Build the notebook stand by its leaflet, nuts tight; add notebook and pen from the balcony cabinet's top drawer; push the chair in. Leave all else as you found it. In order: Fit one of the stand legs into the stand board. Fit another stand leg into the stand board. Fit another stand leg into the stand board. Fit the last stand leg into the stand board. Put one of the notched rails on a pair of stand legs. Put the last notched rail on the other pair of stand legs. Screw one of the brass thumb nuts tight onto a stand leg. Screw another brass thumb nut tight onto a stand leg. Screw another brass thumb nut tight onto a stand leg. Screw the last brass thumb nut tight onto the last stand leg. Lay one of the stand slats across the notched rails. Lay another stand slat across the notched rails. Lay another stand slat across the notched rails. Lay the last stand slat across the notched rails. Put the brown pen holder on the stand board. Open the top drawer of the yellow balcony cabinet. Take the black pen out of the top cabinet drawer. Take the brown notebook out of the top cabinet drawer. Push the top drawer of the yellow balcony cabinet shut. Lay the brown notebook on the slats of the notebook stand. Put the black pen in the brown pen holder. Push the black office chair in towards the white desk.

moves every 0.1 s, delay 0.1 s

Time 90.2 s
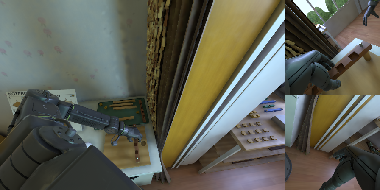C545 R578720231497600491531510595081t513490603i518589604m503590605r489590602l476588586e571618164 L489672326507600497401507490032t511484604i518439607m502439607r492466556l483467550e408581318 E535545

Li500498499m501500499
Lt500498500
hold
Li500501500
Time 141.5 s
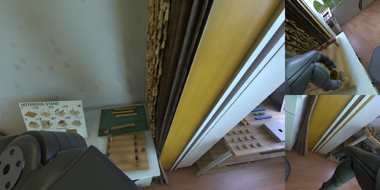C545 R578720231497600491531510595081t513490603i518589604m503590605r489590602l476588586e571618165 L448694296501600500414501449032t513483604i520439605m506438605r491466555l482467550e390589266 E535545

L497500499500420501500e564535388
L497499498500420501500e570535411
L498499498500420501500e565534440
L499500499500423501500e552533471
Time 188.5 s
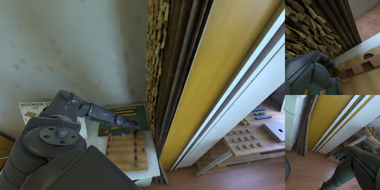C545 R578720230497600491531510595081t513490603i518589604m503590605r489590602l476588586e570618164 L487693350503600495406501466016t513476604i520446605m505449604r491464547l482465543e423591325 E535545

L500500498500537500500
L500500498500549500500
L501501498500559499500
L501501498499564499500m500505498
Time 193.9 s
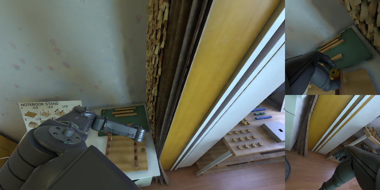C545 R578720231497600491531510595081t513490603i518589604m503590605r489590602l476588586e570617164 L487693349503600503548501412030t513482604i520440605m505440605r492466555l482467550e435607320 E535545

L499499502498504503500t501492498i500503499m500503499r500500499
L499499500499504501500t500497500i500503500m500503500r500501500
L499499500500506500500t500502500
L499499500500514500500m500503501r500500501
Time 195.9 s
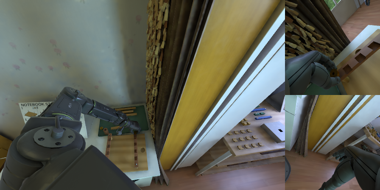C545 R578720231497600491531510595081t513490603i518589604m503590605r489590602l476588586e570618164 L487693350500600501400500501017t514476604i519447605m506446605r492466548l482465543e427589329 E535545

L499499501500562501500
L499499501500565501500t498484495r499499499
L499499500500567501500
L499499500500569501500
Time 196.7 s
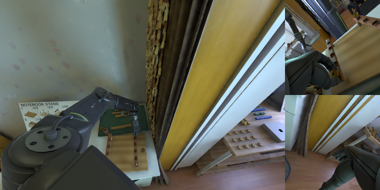C545 R578720230497600491531510595081t513490603i518589604m503590605r489590602l476588586e570618164 L486693349501600501485500599017t511476604i519447605m506446605r491465547l482465543e454594334 E535545

L500499500500550501500
L500499500500532501500t501483495i500506498m499509497r500499499
hold
L500499500500507501500
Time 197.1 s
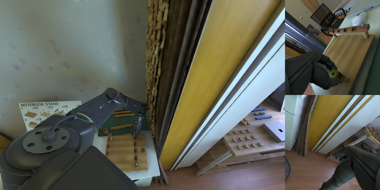C545 R578720230497600491531510595081t513490603i518589604m503590605r489590602l476588586e570618164 L486693350500600500536500593017t511476604i520448605m505446605r491464547l482465543e464595334 E535545

hold
hold
hold
L500499499500498500500t501488496i499504498m500507497
L500499499500494500500t500496499i500502500m500503499
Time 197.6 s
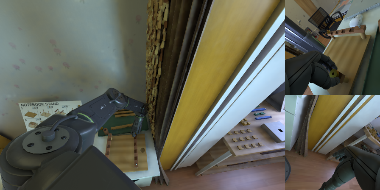C545 R578720230497600491531510595081t513490603i518589604m503590605r489590602l476588586e570618164 L486693350500600500539500592016t512475604i520448605m505446605r491464547l482465543e466595334 E535545

L500499499500485500500t500501500i500499500m500499500
L500499499501474500500t500501500i500499500m500499500
L499500499501457500500t500502500i500498500m500498500
L499500499501442500500t500502500i500498500m500498500
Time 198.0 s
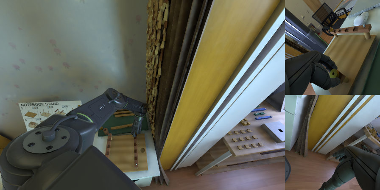C545 R578720230497600491531510595081t513490603i518589604m503590605r489590602l476588586e570618164 L486693350500600500527500596020t512477604i521446605m505444605r491464547l482465543e464595334 E535545

L499500499500432499500t500506500i500494500m500495500r500501501l500501501
L499499500500428499500t501505500i499494500l500500502
L499499500500426499500r500500504l500501503
L499498500500426499500r500501503l501502504
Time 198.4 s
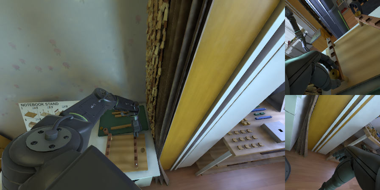C545 R578720230497600491531510595081t513490603i518589604m503590605r489590602l476588586e570618164 L486694349499600501463499593029t512482604i521441605m505439605r491465547l482465544e451595334 E535545

L499498500500425499500r500501506l501502504
L499498500500425499500l500500503
L498498499500427499500r500500504l500500502
L498498499501429499500
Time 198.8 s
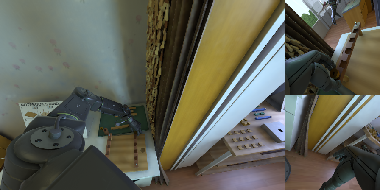C545 R578720230497600491531510595081t513490603i518589604m503590605r489590602l476588586e570618164 L487694350499600500408499539032t512483604i520439605m505438606r492466553l482467548e434591331 E535545

L498498499501431499500l500500501
L498499498501432499500l500500501
L499499498501432499500
L499499498501431500500
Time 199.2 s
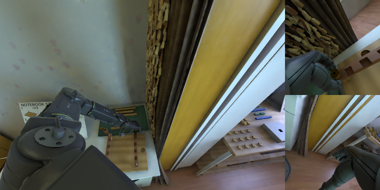C545 R578720230497600491531510595081t513490603i518589604m503590605r489590602l476588586e570618164 L487694350499600500406499465032t512483604i520439605m505438606r492466555l482467550e425589328 E535545

L498499498501430500500
L498499497500429500500
L498500497500429500500
L499500497500431501500
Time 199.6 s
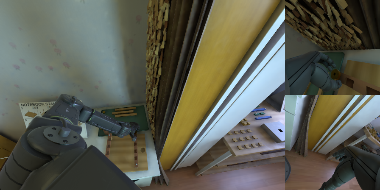C545 R578720231497600491531510595081t513490603i518589604m503590605r489590602l476588586e570618164 L487693351500600500456500410032t512483604i520439605m505438606r492466555l482467550e424595324 E535545

L500500497501440501500e527528494
L500500497501451502500
L500500497501469502500
L500499498500483501500
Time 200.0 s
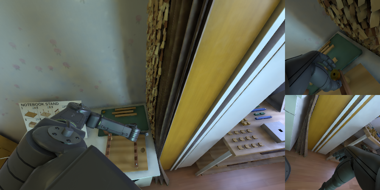C545 R578720231497600491531510595081t513490603i518589604m503590605r489590602l476588586e570618164 L486693350501600500522500402032t512483604i520439605m505438606r492466555l482467550e431604322 E535545

hold
L499499499
hold
hold
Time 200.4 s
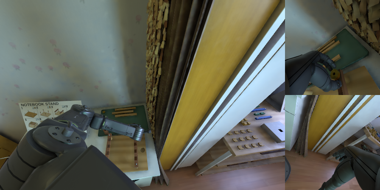C545 R578720230497600491531510595081t513490603i518589604m503590605r489590602l476588586e570618164 L486693350500600500536500407032t512483604i520439605m505438606r492466555l482467550e433606321 E535545

L500500499500501500500t500494500i500505500m501505500
L500500498500502500500t500490500i500510500
L500500498500503500500t500493500i500504500m500506500
L499499498500504500500t500501500i500505500m500506500
L499499499500505500500t500498499i500502499m500502499
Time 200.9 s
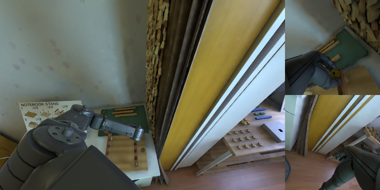C545 R578720230497600491531510595081t513490603i518589604m503590605r489590602l476588586e570618164 L486693350500600500534500406021t513478605i520445605m506443606r492466555l482467550e433606321 E535545

L499499500500507500500t501491498i499506499m500503498r500500499l501500499
L499500499500515500500t501484496i499508498m499506497r500500497l501500498
L499499499501525500500i499508498
L499499499501538500500t501484495i499508497m500506498l501500498
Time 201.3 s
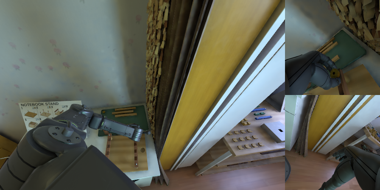C545 R578720230497600491531510595081t513490603i518589604m503590605r489590602l476588586e570618164 L486693350500600500527500404018t513477604i520446605m505446605r492466554l482467549e432605321 E535545

L499499500500548500500t501483494i499509497m500507497r500500498l500500498e479478506
L499499500500554500500r500500498
L499499499500557500500t500483495r500500498l500500498
L499499499500558500500m500506498r500500498
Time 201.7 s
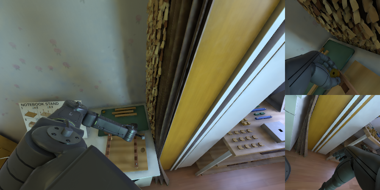C545 R578720231497600491531510595081t513490603i518589604m503590605r489590602l476588586e570617164 L487693350499600500483500401017t513476604i520447605m505446604r492466551l482467547e426599323 E535545

L499499499499559500500
L499499499499559500500r500500498l500499498
L499499499499559499500
L499499499500558499500
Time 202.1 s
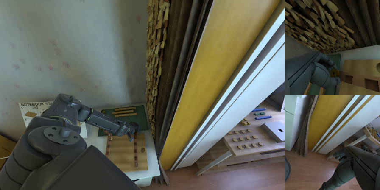C545 R578720231497600491531510595081t513490603i518589604m503590605r489590602l476588586e571617164 L487693350499600500428499430017t513476604i521447605m505446605r492466550l482467545e422593325 E535545

L499499499500557499500r500499499l500499499
L499499499500557500500e520495514
L499499499499558500500
L499499499499561501500
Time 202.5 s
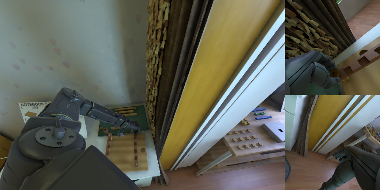C545 R578720230497600491531510595081t513490603i518589604m503590605r489590602l476588586e571617164 L487693350500600501401501485017t512476604i521447605m505446605r492465548l482465543e426589329 E535545

L499500499499564501500r500499499
L499500499500567501500
L499500499500570501500
L499499499500572501500
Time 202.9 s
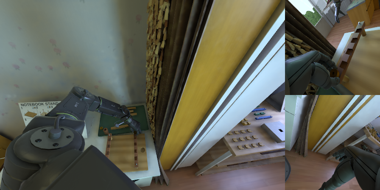C545 R578720230497600491531510595081t513490603i518589604m503590605r489590602l476588586e570617164 L487693350500600500413500549017t512476604i521447605m505446605r492464547l482465543e436591332 E535545

L499499499500573501500
L499499499500574501500
L499499499500573501500t503483494
L499499499500565502500
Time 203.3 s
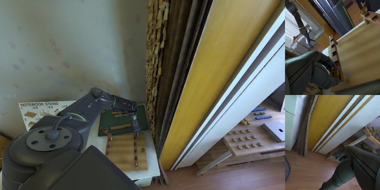C545 R578720230497600491531510595081t513490603i518589604m503590605r489590602l476588586e570617164 L486693349501600501473500596017t511476604i520447605m505446605r492464547l482465543e452595334 E535545

L500499499500553502500
L499499499500534502500
hold
Lt502485495i498506498m500505498
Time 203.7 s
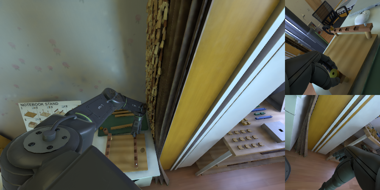C545 R578720230497600491531510595081t513490603i518589604m503590605r489590602l476588586e570617164 L486693349500600500533500594017t512476604i520447605m505446605r492464547l482465543e463595334 E535545

L499499499500503500500t503484495i498507498m500506498
L499499499500501500500t503483495i498508498
hold
Lt502487496i499506498m500505498
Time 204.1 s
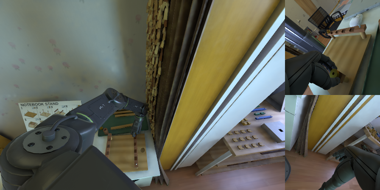C545 R578720230497600491531510595081t513490603i518589604m503590605r489590602l476588586e570617164 L486693349500600500539500592017t513476604i520447605m505446605r492464547l482465543e464595334 E535545

L499500499500498500500t500496499i500502499m500502499
L499500499500494500500t500501500i500499500m500499500
L499499499500485500500t500501500i500499500m500498500
L499499499500473500500t500501500i500498500m500498500e490500500
L499500499500457500500t500502500i500497500m500497500
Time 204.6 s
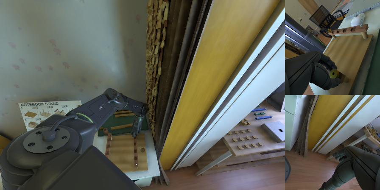C545 R578720230497600491531510595081t513490603i518589604m503590605r489590602l476588586e570617164 L486693350500600500534500594020t512478604i520446605m505445605r492464547l482465543e464595334 E535545

L500500499500442499500t501505500i500494500m500495500r500501501l500501501
L499499500500432499500i500494500m500495500r500502503l500501503
L499499500500427499500t500503500r500501505
L499498500500425499500t500501500r500501504l501502503
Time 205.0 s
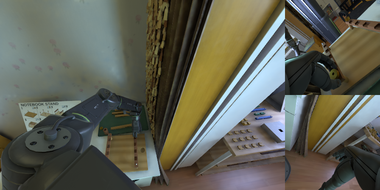C545 R578720230497600491531510595081t513490603i518589604m503590605r489590602l476588586e570617164 L486694349499600500482500598029t513482604i520441605m505440605r492465548l482466544e455595334 E535545

L499498500500425499500l501501504
L499498500500425499500r500500502
L500498500500425499500r500500502
L500498500500425499500l500500501
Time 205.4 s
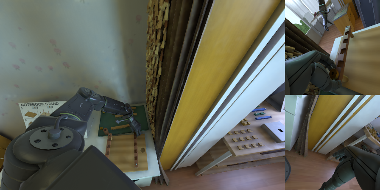C545 R578720230497600491531510595081t513490603i518589604m503590605r489590602l476588586e570617164 L487694349499600500417499556032t513483604i520439605m505439605r492466553l482467549e438592332 E535545

L499498499501427499500r500500502l500500501
L499498499501429499500
L498498499501431499500
L498498499501432500500
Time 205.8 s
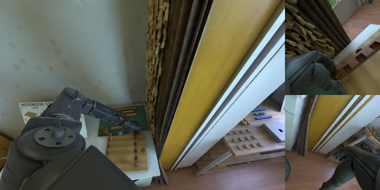C545 R578720230497600491531510595081t513490603i518589604m503590605r489590602l476588586e571618164 L487694350499600500402499481032t513483604i520439605m505439605r492466555l482467550e426589328 E535545

L499498498500432500500
L499499498500432500500
L499499497501431500500
L499500498501430501500
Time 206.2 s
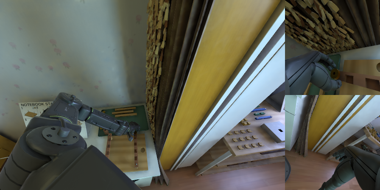C545 R578720231497600491531510595081t513490603i518589604m503590605r489590602l476588586e571618164 L487693350500600499440499420032t513483604i520439605m505439605r492466555l482467550e423593324 E535545

L499499498501431501500e526530493
L499500497500439501500
L500499497501451501500
L500499497501469501500
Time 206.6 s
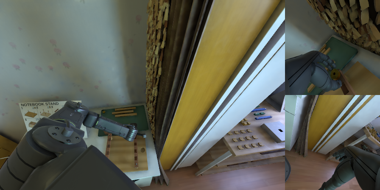C545 R578720231497600491531510595081t513490603i518589604m503590605r489590602l476588586e570618164 L486694350501600499509499400032t513483604i520439605m505439605r492466555l482467550e429602322 E535545

hold
hold
hold
L500500499500499500500
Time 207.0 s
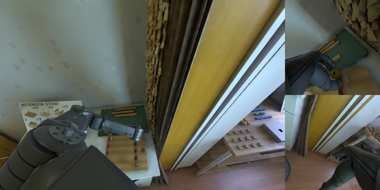C545 R578720230497600491531510595081t513490603i518589604m503590605r489590602l476588586e570618164 L486693350500600500535500406032t513483604i520439605m505439605r492466555l482467550e433606321 E535545

hold
hold
L500499500500501500500t500497500i500502500m500502500
L500499500500502500500t500492500i500508500m500508500
L500499500500503500500t500498500i500501500m500501500
